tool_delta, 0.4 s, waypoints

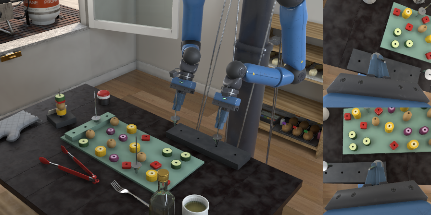R 84 844 1529, -25 88 -40, -85 -1 53, 4. L 245 844 1391, -25 89 -39, -84 0 54, 4. Base. Camera 993, 1 48 88, 100 -2 0

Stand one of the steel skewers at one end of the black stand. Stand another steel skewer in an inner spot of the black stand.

R480406501513500479496 L471434498501501499496 B500500500
